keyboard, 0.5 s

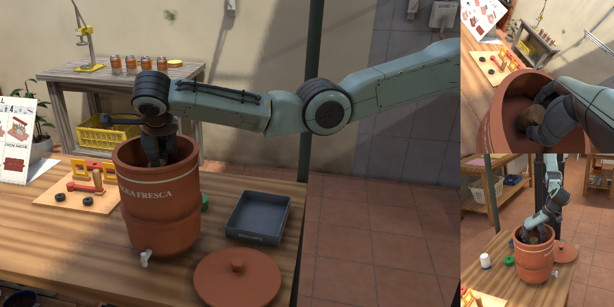R -184 452 824, 0 100 0, -9 0 100, 44, tips 19 24 148, 31 87 150, 8 86 149, -13 49 72. Camera 681, -1 45 89, 100 1 0

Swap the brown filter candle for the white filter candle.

> q18 x14 thumb -2 -16 5 index 1 8 2 middle 0 7 3 ring -1 1 -4
